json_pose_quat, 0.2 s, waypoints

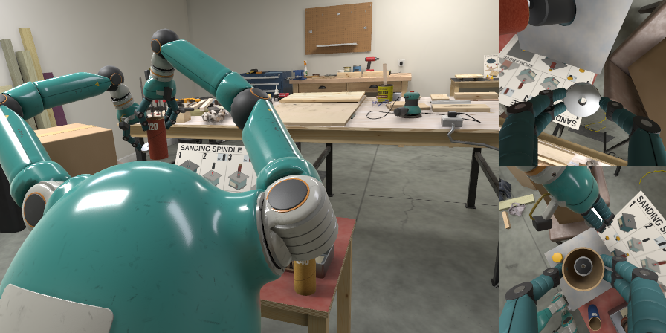R 462 280 1098, 20 41 -89, 90 -44 0, 45, tips 0 -31 145, 12 31 147, -12 31 146. L 549 385 1014, 40 -11 -91, -20 96 -20, 46, tips 0 32 145, 12 -31 146, -12 -31 146. Base. Camera -422 -381 1279, 88 38 -29, 38 -92 -6
{"right": {"position": [0.462, 0.280, 1.098], "rotation": [0.124, -0.826, -0.514, -0.198], "gripper": 0.045, "thumb": [0.000, -0.031, 0.145], "index": [0.012, 0.031, 0.147], "middle": [-0.012, 0.031, 0.146]}, "left": {"position": [0.549, 0.385, 1.014], "rotation": [0.195, -0.117, 0.971, -0.078], "gripper": 0.046, "thumb": [0.000, 0.032, 0.145], "index": [0.012, -0.031, 0.146], "middle": [-0.012, -0.031, 0.146]}, "base": [0.000, 0.000, 0.000]}

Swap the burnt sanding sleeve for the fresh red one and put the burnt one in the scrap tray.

{"right": {"position": [0.462, 0.280, 1.090], "rotation": [0.124, -0.827, -0.511, -0.200], "gripper": 0.031, "thumb": [0.000, -0.023, 0.143], "index": [0.012, 0.024, 0.146], "middle": [-0.012, 0.025, 0.145]}, "left": {"rotation": [0.189, -0.118, 0.972, -0.078], "gripper": 0.031, "thumb": [0.000, 0.018, 0.142], "index": [0.012, -0.020, 0.145], "middle": [-0.012, -0.020, 0.145]}}
